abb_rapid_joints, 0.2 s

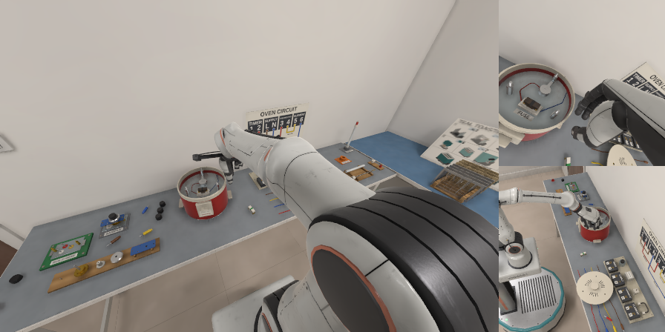R joints -1 -11 120 -27 41 12, 570 -8 193, 1 -3 -100, 98 -20 2, 26, tips 22 43 177, 34 90 178, 9 91 178, -15 57 94, -31 55 84. Torso joints 384. Camera 21 123 682, 73 -30 -61, -38 -92 0
MoveAbsJ [-1.1,-11.1,119.9,-26.8,40.8,12.0], vmax, fine, tool0;
g_MoveTo 26.2;
Set_thumb [21.6,42.8,176.9];
Set_index [33.6,90.0,178.0];
Set_middle [8.9,90.7,178.2];
Set_ring [-14.6,57.0,93.7];
Set_little [-30.7,55.4,84.3];
Set_torso [384.4];

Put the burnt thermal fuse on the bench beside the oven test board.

MoveAbsJ [-8.6,-10.0,119.1,-33.4,40.3,23.8], vmax, fine, tool0;
g_MoveTo 25.8;
Set_thumb [21.5,43.0,176.3];
Set_index [33.6,90.1,177.9];
Set_middle [9.0,90.8,178.2];
Set_ring [-14.8,57.1,93.9];
Set_little [-30.3,55.5,83.8];
